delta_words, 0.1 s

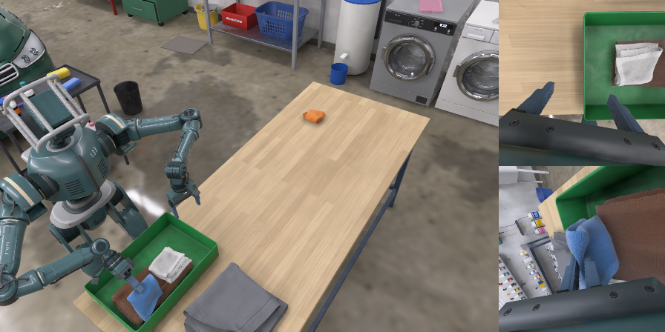R -451 1228 647, 63 64 -45, -52 77 37, 11. L -303 1149 952, 5 100 -5, -77 1 -64, 94. Base. Camera 1350, -3 69 72, 100 4 0

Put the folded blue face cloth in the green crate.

R left 8 down 13 away 7 tipaway 1 tipleft 1 close 5 L right 4 away 4 ccw 2 open 3 B500500500
